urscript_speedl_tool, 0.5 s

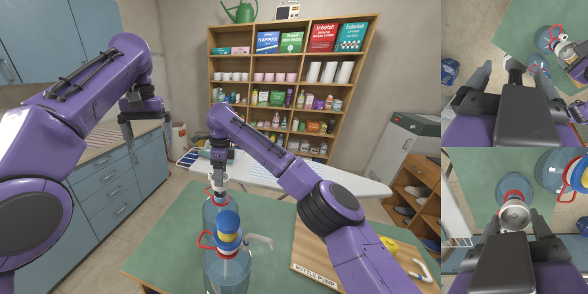R 0 343 463, 1 100 0, -15 0 -99, 67. L -196 191 412, 0 100 0, 99 0 12, 94. Base. Camera 639, 0 44 90, 100 0 0

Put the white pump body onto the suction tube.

speedl(in_tool([0.001, 0.000, 0.036, 0.00, 0.00, -0.02]), a=5) # right
rq_move(105) # right
speedl(in_tool([0.000, 0.000, 0.000, 0.00, 0.00, 0.00]), a=5) # left
rq_move(0) # left
set_base([0.000, 0.000, 0.000])
